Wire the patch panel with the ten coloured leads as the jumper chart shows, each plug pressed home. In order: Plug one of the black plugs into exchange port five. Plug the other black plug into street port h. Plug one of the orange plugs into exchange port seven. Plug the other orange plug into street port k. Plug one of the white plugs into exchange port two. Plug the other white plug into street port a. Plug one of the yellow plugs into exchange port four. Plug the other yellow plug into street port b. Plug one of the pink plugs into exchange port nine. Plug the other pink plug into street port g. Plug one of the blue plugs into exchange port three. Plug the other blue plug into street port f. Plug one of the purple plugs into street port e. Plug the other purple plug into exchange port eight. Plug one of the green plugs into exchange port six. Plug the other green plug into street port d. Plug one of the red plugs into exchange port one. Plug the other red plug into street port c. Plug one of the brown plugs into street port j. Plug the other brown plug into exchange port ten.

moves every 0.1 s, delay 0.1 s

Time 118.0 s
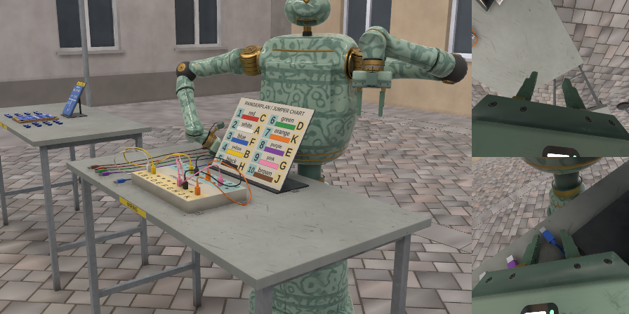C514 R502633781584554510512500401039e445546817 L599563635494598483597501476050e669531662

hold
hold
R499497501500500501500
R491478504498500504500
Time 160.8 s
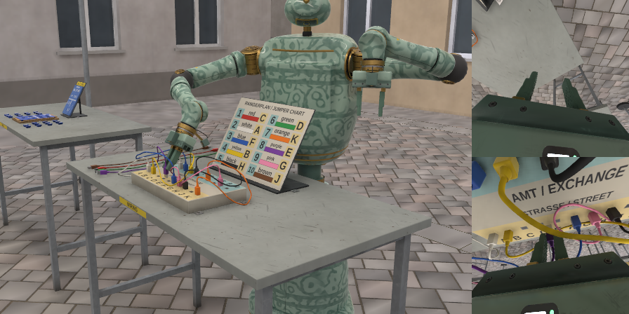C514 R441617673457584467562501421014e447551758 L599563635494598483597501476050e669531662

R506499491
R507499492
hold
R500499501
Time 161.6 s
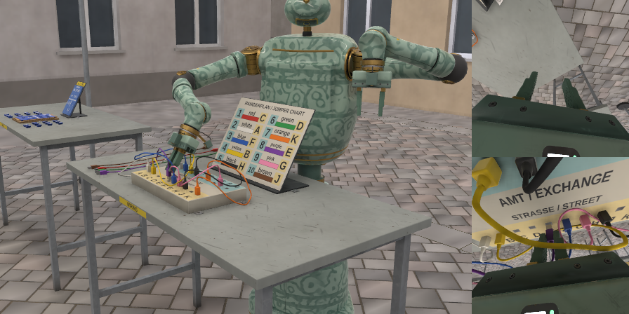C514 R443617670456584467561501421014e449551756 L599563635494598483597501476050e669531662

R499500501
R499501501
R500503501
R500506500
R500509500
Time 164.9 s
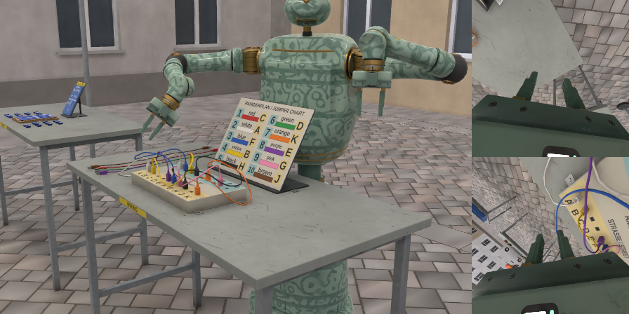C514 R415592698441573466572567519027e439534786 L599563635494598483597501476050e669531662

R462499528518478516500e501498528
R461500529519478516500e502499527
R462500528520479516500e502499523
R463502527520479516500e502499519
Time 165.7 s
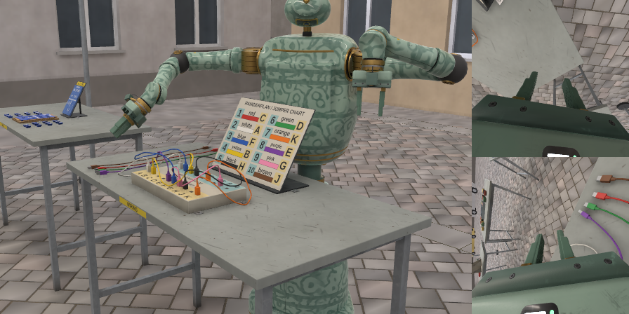C514 R383597721430563465504552586027e440534803 L600563635494598483597501476050e669532662

R480533515522482516500
R484538512522482516500
R487542510522483515500
R490547508519485513500
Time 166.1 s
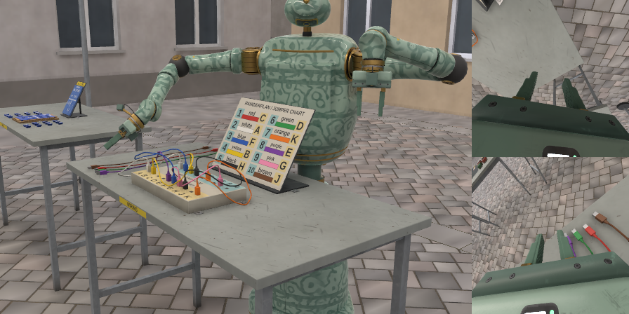C514 R374616727425557466467513593027e440540799 L599563635494598483597501476050e669532662

R493548505515489510500
R497532502508494506500
R500512500
R501502500500500500500
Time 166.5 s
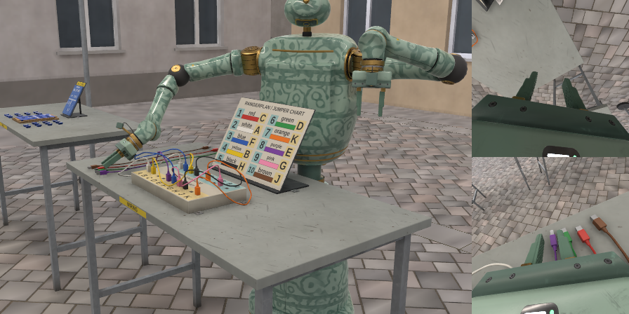C514 R372627728424554465459500591027e440547793 L599563635494598483597501476050e669532662

hold
hold
hold
R501506500
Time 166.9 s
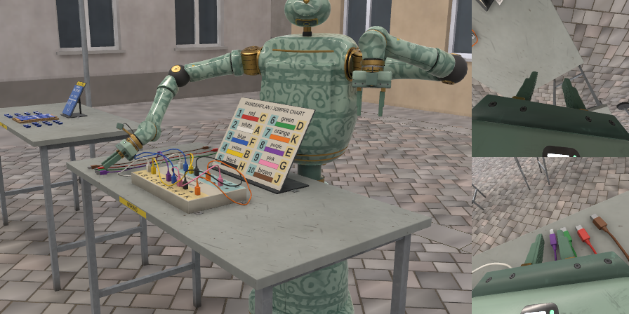C514 R372628728424555465459500591027e440547792 L599563635494598483597501476050e669532662

R501512500
R501513499
R501511500
R500507501
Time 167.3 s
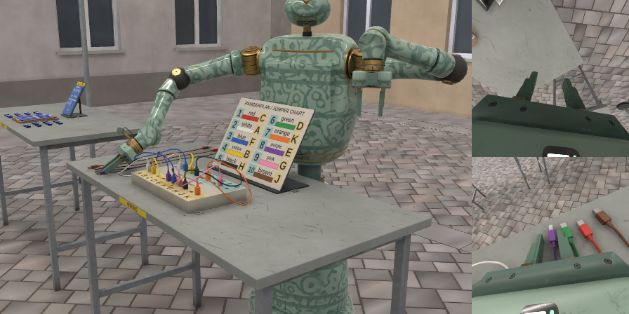C514 R373633728424555465459500591027e441551790 L599563635494598483597501476050e669532662

R500503500500499500473
hold
hold
hold
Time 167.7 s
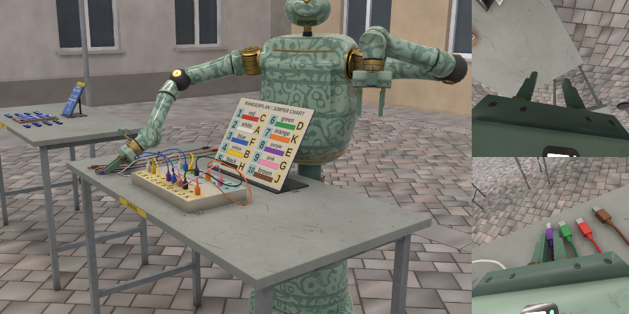C514 R373633728424554465458500591012e441551790 L600563635494598483597501476050e669532662

R502498497499500499500
R510479493498501496500e497481508
R519456489495502492500e495467519
R524446487492504487500
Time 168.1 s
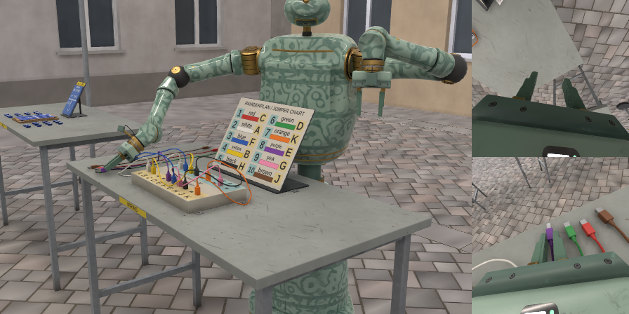C514 R377624725427558464460506592012e440544794 L599563635495598483597501476050e669531662

R526445486490506482500
R526448485490507480500
R528450484490507479500
R535456480490508478500
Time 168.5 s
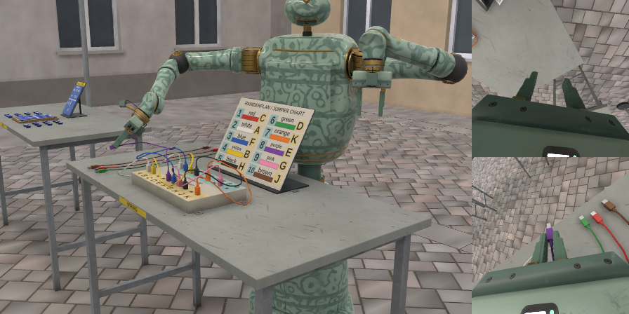C514 R388602719441571462475529592012e440532803 L599563635495598483597501476050e669531662

R543463475491510477500
R549478472492510477500e498486487
R553490469493509478500e497488480
R555495467494510478500e497491474
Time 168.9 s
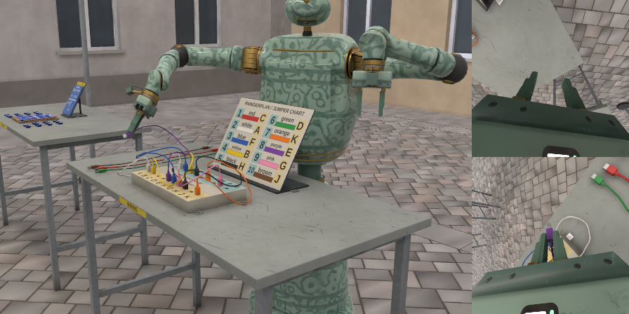C514 R409591707461583459502545589012e439526798 L600563635494598483597501476050e669532662

R555498468494510478500e498493472
R557498467495510479500
R557499468496511479500
R556499468497511479500
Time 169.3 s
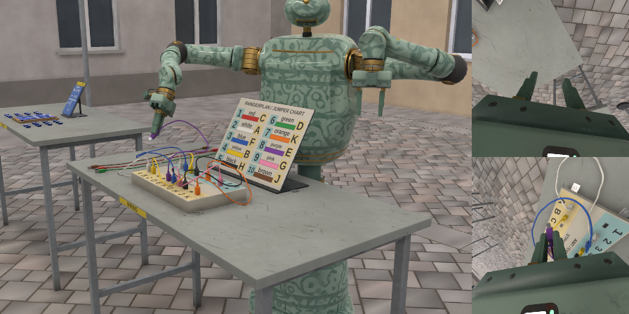C514 R434590692482589458532546583012e439523785 L599563635494598483597501476050e669532662

R555499468497510479500
R555499468498510478500
R555499469499511478500e507496465
R554502469500511478500
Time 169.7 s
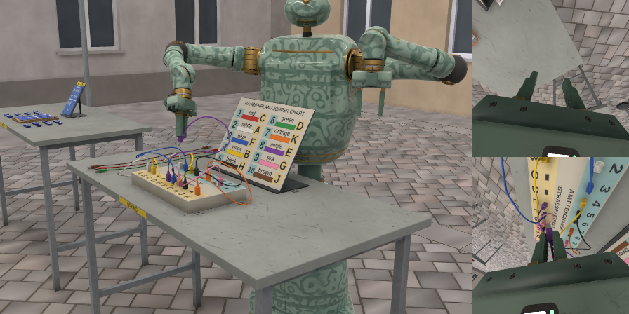C514 R459590678504590457559533574012e441522770 L599563635495598483597501476050e669531662

R552508470500511477500
R544525474501512475500
R532540478502512476500
R519549485501508484500
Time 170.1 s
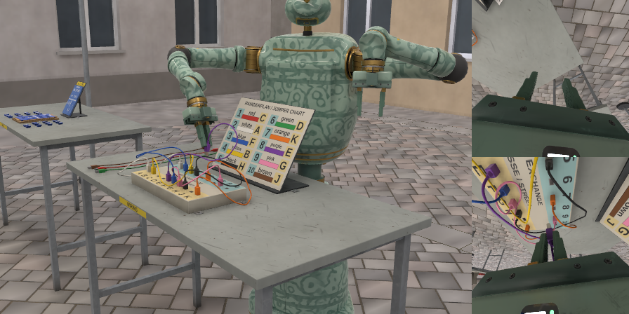C514 R479603666530585457579503561012e445531757 L599563635495598483597501476050e669531662

R509551492500504492500e507533487
R503533497500502497500e505520492
R499513499
R499503501
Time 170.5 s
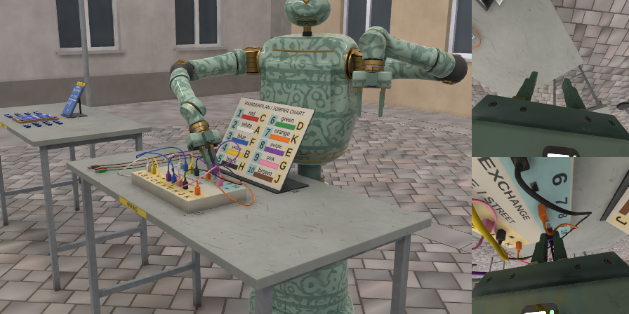C514 R481615664533584456581499559012e448541753 L599563635494598483597501476050e669531662

hold
hold
hold
R499503499501500501500
R499506499501500502500
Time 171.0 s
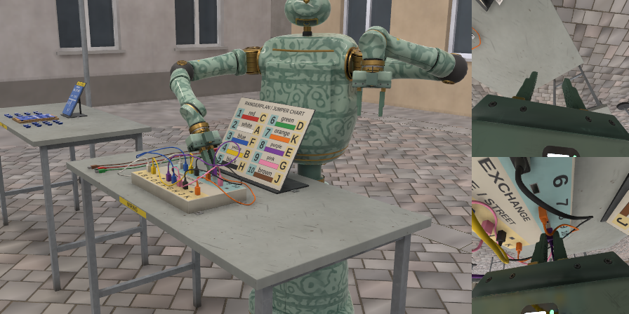C514 R481615664532584456581500559012e448541753 L599563635494598483597501476050e669531662

R500506499
R500505500
R500508501
R500510501
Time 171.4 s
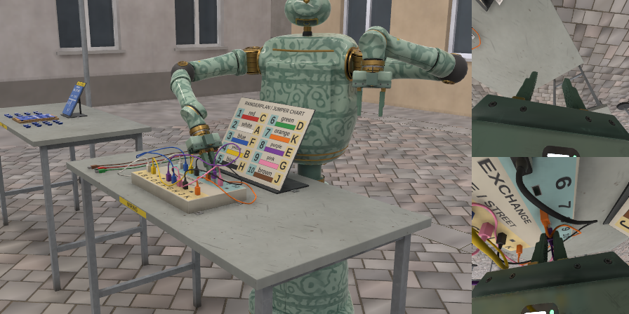C514 R480618664531585457581501559012e449543752 L600563635494598483597501476050e669531662

R500507501
R500505501
hold
hold
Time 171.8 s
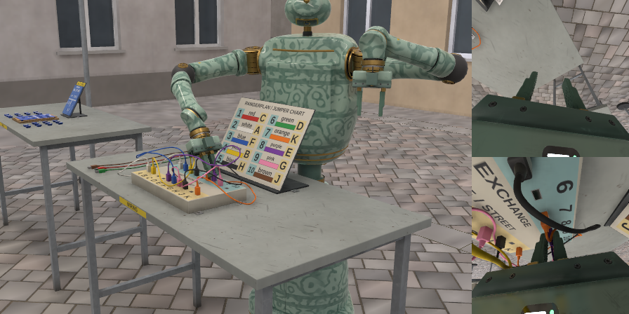C514 R481620664531584456581501559012e449544752 L600563635494598483597501476050e669531662

R501510499
R501517498
R501517498
R501515498
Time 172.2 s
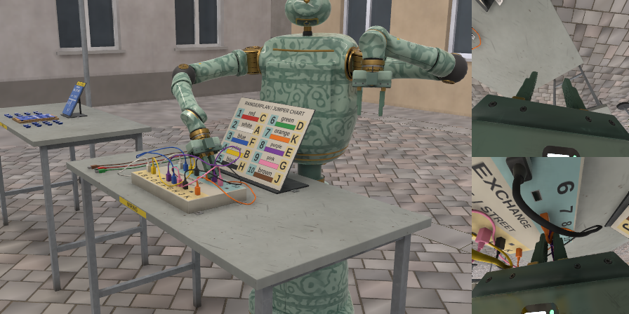C514 R481622663531584456581501559013e449546752 L600563636494598483597501476050e669531662

hold
hold
hold
hold
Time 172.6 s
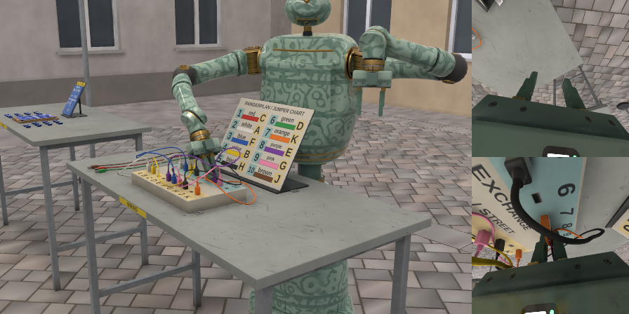C514 R481622663531584456581501559012e449546752 L600563636494598483597501476050e669531662

hold
R500506500
R499501501502500501515
R499500501
R500499501
hold
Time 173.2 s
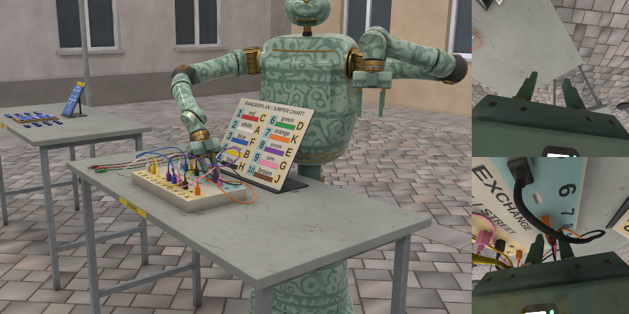C514 R480622664531585457581501559027e449545751 L600563635494598483597501476050e669531662

R499496502
R494477509e492482511
R489455519e485469524
R489445526e484466532
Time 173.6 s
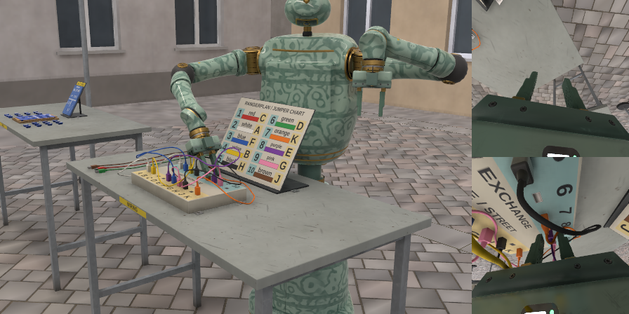C514 R479615666531585457581501559027e446538757 L599563635494598484597501476050e669531662

R491446530e486469537
R492459539e488477543
R492474549
R492487557501501500500
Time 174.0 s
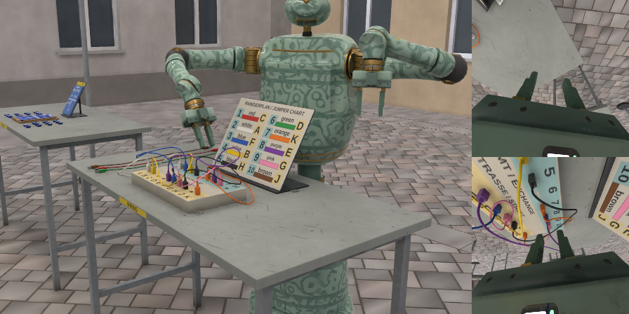C514 R474594684530585457581501559027e440527776 L600563635494598484597502476050e669531662

R491496561502504500500
R490501562505510498500
R490502562509517497500
R489502562511520497500
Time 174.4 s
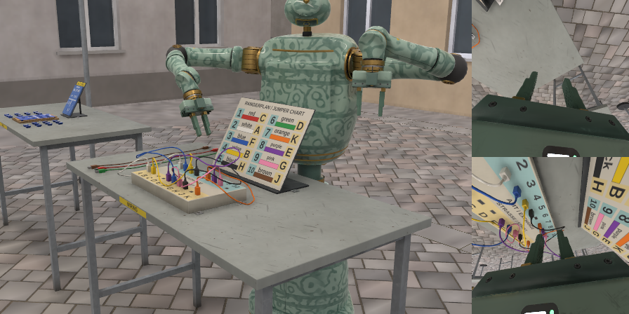C514 R470593708526587458587497549027e440528803 L599563635494598483597501476050e669531662

R490502562512520496500
R490502562513520494500
R491502563514521492500
R492503564516520491500
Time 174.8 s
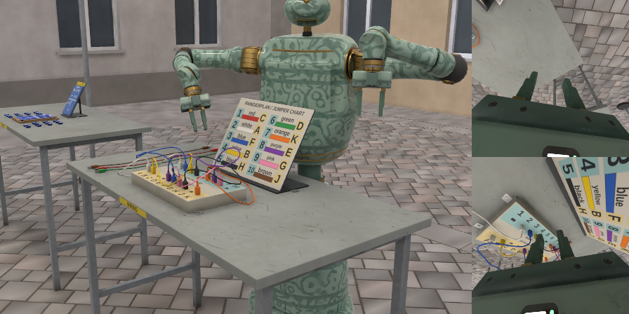C514 R465594735521592466597485518027e449534828 L599563635494598483597502476050e669531662

R494504564518520490500
R499507563520520489500e527510531
R504512563523520488500e524507526
R511517559524519488500e519501519
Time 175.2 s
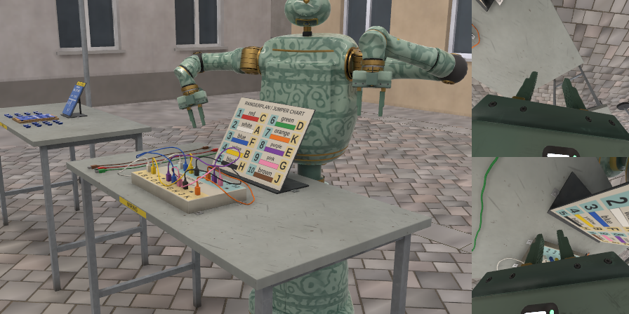C514 R463597766529595488592469476027e461538844 L600563635494598483597501476050e669531662

R517520556525518488500e514496513
R522522554527517488500e508494508
R523522551528515488500e502492502
R522521547528514488500e495490496
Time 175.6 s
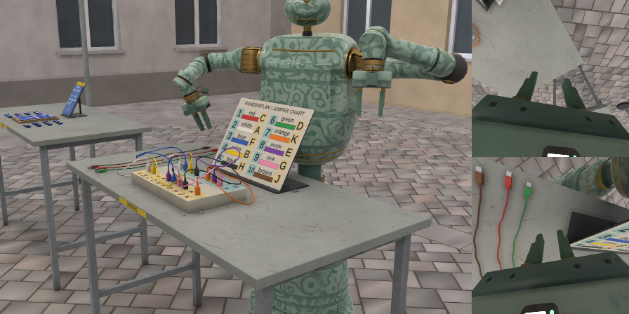C514 R471605787543589511578469446027e466536848 L600563635494598483597501476050e669531662

R520521543529513488500e487492489
R517523537529511488500e477498478
R514527529529509489500
R509534518524507491500
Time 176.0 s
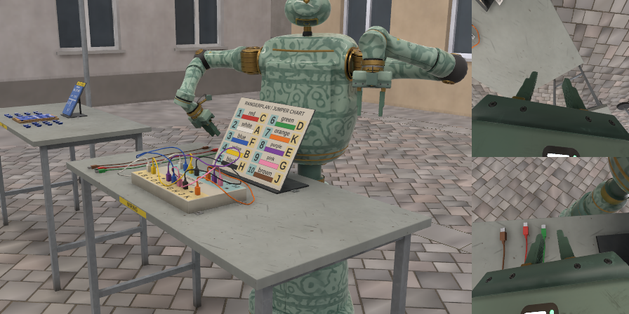C514 R479615805562569537561486422027e457535839 L600563635494598483597501476050e669531662

R505538509517504494500
R502524503509502497500
R501508501
hold
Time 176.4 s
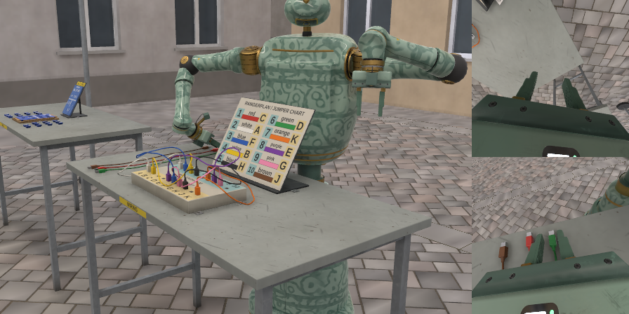C514 R481628809570554547556500417027e448539825 L599563635495598483597501476050e669531662

hold
hold
hold
R500506500
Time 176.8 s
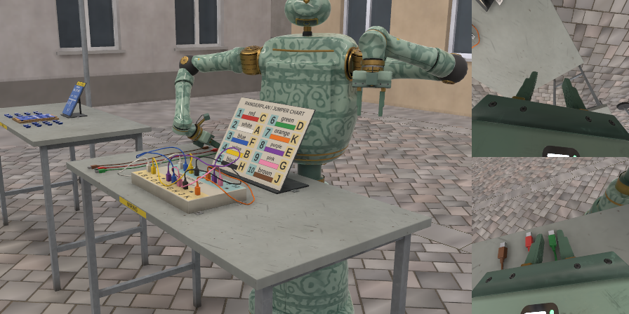C514 R481628809570554547556500417027e448539825 L599563635494598483597501476050e669531662

R501511500e498507493
R500512500e497507493
R500512500e498507494
R500507499
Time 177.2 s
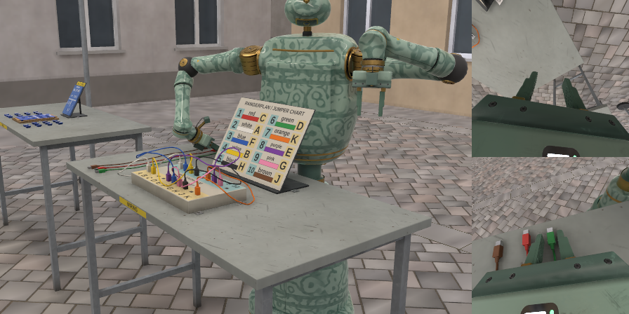C514 R481633809570554547556500417027e447542822 L599563635494598483597501476050e669531662

R500503501500500500473
hold
hold
hold
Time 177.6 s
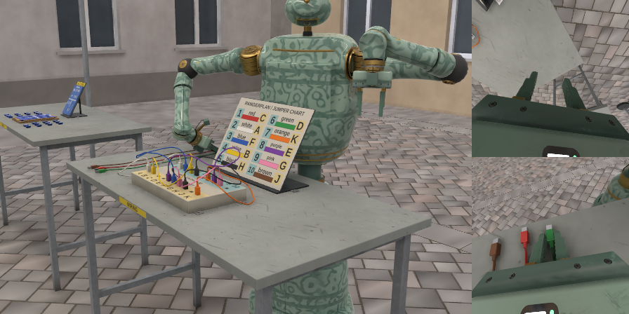C514 R481633809570554547556500417014e447543822 L600563635494598483597501476050e669531662

R503499501
R511480507498500503500
R519458514496500506500
R522448515493500509500
